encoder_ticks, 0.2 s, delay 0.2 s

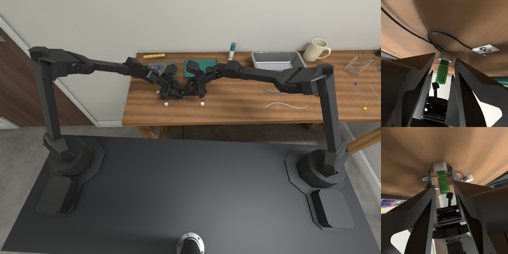R joints 46 41 74 60 42 -87, 404 58 38, -6 78 -63, -100 -8 0, 23. L joints 34 30 100 73 46 -114, 404 69 18, -6 -79 -61, 100 -8 0, 26. Camera -140 3 640, 50 2 -86, 5 -100 0
2572,2518,2894,2728,2531,1056,23,2435,2393,3191,2880,2572,754,26

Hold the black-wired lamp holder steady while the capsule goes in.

2551,2470,2933,2720,2552,1059,27,2431,2385,3194,2874,2577,758,30
